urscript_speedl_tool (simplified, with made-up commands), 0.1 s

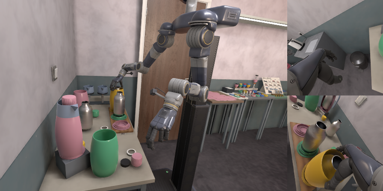R -227 396 1462, -5 100 -3, -55 -6 -83, 96, tips 15 -20 118, 21 111 122, 4 109 122, -12 105 121, -27 102 103. L 77 344 527, 1 100 0, 58 -1 81, 58, tips 15 -10 124, 24 -84 125, 6 -84 125, -10 -40 66, -21 -39 59. Base. Camera 635, 2 29 96, 100 -8 0

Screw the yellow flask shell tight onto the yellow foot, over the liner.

right: speedl(in_tool([0.000, 0.000, 0.000, 0.01, -0.02, 0.44]), a=5)
right: rq_move(0)
right: set_thumb([0.000, 0.000, 0.000])
right: set_index([0.000, 0.000, 0.000])
right: set_middle([0.000, 0.000, 0.000])
right: set_ring([0.000, 0.000, 0.000])
right: set_little([0.000, 0.000, 0.000])
left: speedl(in_tool([0.000, 0.000, 0.000, 0.00, 0.00, 0.00]), a=5)
left: rq_move(99)
left: set_thumb([0.000, 0.000, 0.000])
left: set_index([0.000, 0.000, 0.000])
left: set_middle([0.000, 0.000, 0.000])
left: set_ring([0.000, 0.000, 0.000])
left: set_little([0.000, 0.000, 0.000])
set_base([0.000, 0.000, 0.00])
